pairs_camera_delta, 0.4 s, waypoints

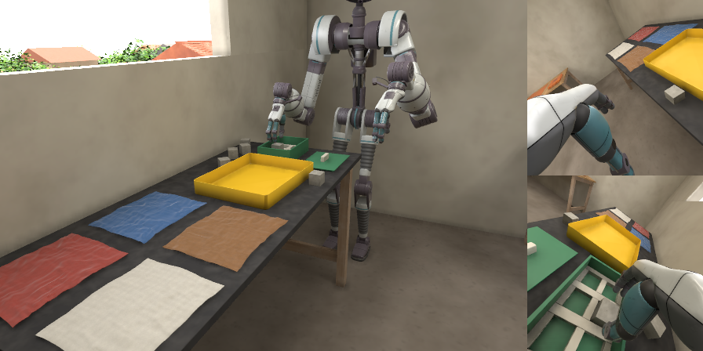R 72 -202 1895, 3 93 36, -47 33 -82, 70, tips 21 13 153, 30 103 155, 6 103 154. L 464 -164 1421, 3 94 35, 53 -31 79, 119, tips 21 13 152, 30 -130 154, 6 -130 154. Base. Camera 565, -3 -94 -35

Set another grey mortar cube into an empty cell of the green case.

R: position x=-38 y=-22 z=+1 rotation rx=+0.0 ry=+8.7 rz=+3.4 grip=+1 thumb thumb_x=+0 thumb_y=+0 thumb_z=+0 index index_x=+0 index_y=+0 index_z=+0 middle middle_x=+0 middle_y=+0 middle_z=+0 | base forward=+0 left=+0 turn_left=+0.0
